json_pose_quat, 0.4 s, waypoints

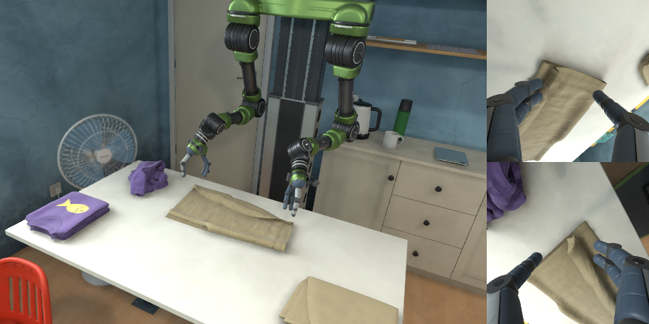R 358 -277 86, 17 0 -99, -82 56 -14, 78, tips 0 -48 146, 12 47 147, -12 47 147. L 415 187 91, 36 1 -93, 83 46 32, 77, tips 0 48 146, 12 -46 147, -12 -46 147. Base. Camera 1529 458 798, -83 -36 -42, -43 90 7
{"right": {"position": [0.358, -0.277, 0.086], "rotation": [0.074, -0.469, 0.879, -0.042], "gripper": 0.078, "thumb": [0.000, -0.048, 0.146], "index": [0.012, 0.047, 0.147], "middle": [-0.012, 0.047, 0.147]}, "left": {"position": [0.415, 0.187, 0.091], "rotation": [0.155, 0.510, 0.840, 0.099], "gripper": 0.077, "thumb": [0.000, 0.048, 0.146], "index": [0.012, -0.046, 0.147], "middle": [-0.012, -0.046, 0.147]}, "base": [0.000, 0.000, 0.000]}

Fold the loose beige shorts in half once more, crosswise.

{"right": {"position": [0.405, -0.237, 0.087], "rotation": [0.038, -0.276, 0.960, -0.016], "gripper": 0.126, "thumb": [0.000, -0.075, 0.145], "index": [0.012, 0.074, 0.147], "middle": [-0.012, 0.074, 0.146]}, "left": {"position": [0.445, 0.149, 0.089], "rotation": [0.080, 0.305, 0.948, 0.037], "gripper": 0.126, "thumb": [0.000, 0.075, 0.145], "index": [0.012, -0.074, 0.146], "middle": [-0.012, -0.074, 0.147]}}
